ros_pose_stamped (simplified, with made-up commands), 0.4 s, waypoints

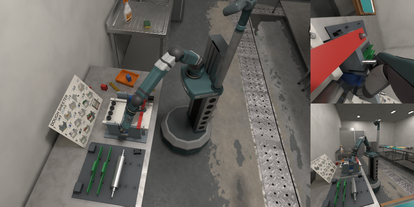R 662 352 132, 44 -26 -86, 37 92 -9, 26, tips 15 18 124, 15 75 126, 7 43 72. Base. Camera 614 1043 1305, -14 -58 -80, -98 21 2
pose: {position: {x: 0.6621, y: 0.3520, z: 0.1324}, orientation: {x: 0.170, y: 0.950, z: -0.092, w: 0.246}}
gripper: {position: 0.0258}
thumb: {thumb_x: 0.0148, thumb_y: 0.0182, thumb_z: 0.1243}
index: {index_x: 0.0151, index_y: 0.0753, index_z: 0.1255}
middle: {middle_x: 0.0065, middle_y: 0.0427, middle_z: 0.0718}
base: {forward: 0.0000, left: 0.0000, turn_left: 0.000}

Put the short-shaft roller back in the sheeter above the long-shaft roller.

pose: {position: {x: 0.6553, y: 0.3350, z: 0.1752}, orientation: {x: 0.229, y: 0.946, z: -0.080, w: 0.213}}
gripper: {position: 0.0421}
thumb: {thumb_x: 0.0148, thumb_y: 0.0063, thumb_z: 0.1243}
index: {index_x: 0.0151, index_y: 0.0873, index_z: 0.1255}
middle: {middle_x: 0.0065, middle_y: 0.0434, middle_z: 0.0739}
base: {forward: 0.0000, left: 0.0000, turn_left: -0.001}
